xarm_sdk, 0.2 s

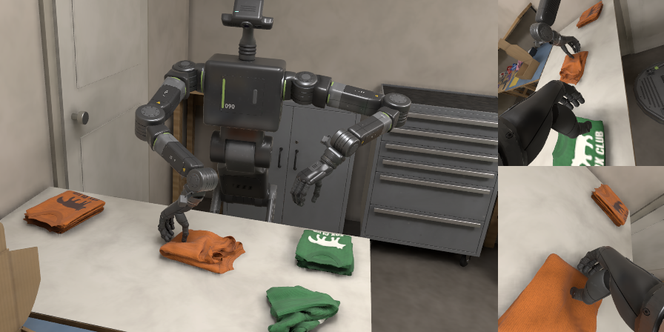R 516 -118 793, 2 13 -99, -19 -97 -14, 40, tips 15 19 125, 21 75 125, 4 74 125, -13 74 122, -27 77 109. L 359 270 903, 0 1 -100, -42 91 0, 40, tips 15 -19 125, 21 -74 126, 4 -75 125, -13 -75 122, -28 -76 110. Base. Camera 1839 237 1590, -92 -10 -37, -13 99 7
right.set_servo_cartesian([515.9, -117.7, 792.5, -172.2, 0.3, -11.1])
right.set_gripper_position(356)
right.move_thumb(15.1, 19.1, 124.6)
right.move_index(21.2, 74.6, 125.2)
right.move_middle(4.5, 74.0, 125.0)
right.move_ring(-12.9, 74.5, 121.9)
right.move_little(-27.1, 77.0, 109.0)
left.set_servo_cartesian([359.3, 270.0, 903.1, 179.7, 0.1, -155.2])
left.set_gripper_position(356)
left.move_thumb(15.0, -19.3, 124.7)
left.move_index(20.8, -74.2, 125.5)
left.move_middle(3.9, -74.8, 125.4)
left.move_ring(-12.9, -74.6, 121.9)
left.move_little(-27.7, -76.5, 109.6)
base.move(0.0, 0.0, 0.0)

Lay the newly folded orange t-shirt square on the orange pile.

right.set_servo_cartesian([516.0, -117.8, 784.6, -172.2, -0.2, -10.7])
right.set_gripper_position(358)
right.move_thumb(15.3, 18.2, 124.5)
right.move_index(21.2, 74.5, 125.2)
right.move_middle(4.5, 73.9, 125.0)
right.move_ring(-12.9, 74.6, 121.8)
right.move_little(-27.0, 77.1, 108.9)
left.set_servo_cartesian([359.1, 270.0, 903.3, 179.8, 0.2, -155.2])
left.set_gripper_position(355)
left.move_thumb(14.8, -19.4, 124.7)
left.move_index(20.7, -74.1, 125.5)
left.move_middle(3.9, -74.8, 125.5)
left.move_ring(-12.0, -74.2, 121.8)
left.move_little(-27.6, -76.7, 109.6)
base.move(0.1, -0.1, 0.0)
